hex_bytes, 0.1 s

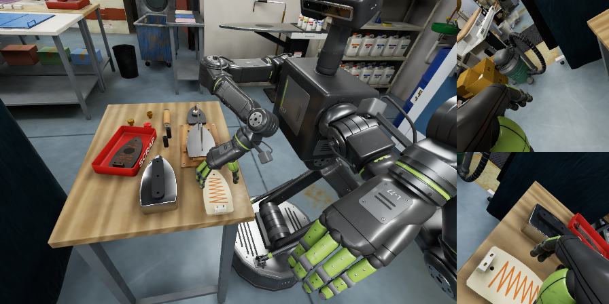R 4 499 444, -2 100 0, -98 -2 -17, 87, tips 15 -4 125, 24 97 125, 6 98 126, -10 40 66, -21 39 59. L 164 308 153, -1 100 0, 89 1 45, 96, tips 15 12 123, 21 -106 124, 4 -106 125, -13 -107 122, -28 -104 102. Base. Camera 1406, 4 65 76, 100 -6 0

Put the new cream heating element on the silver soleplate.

7F381A8798008008000F97FF7F380080080C800800800800800800800800800800800800800800800800000800800800800800800800800800800800800800800800800800800
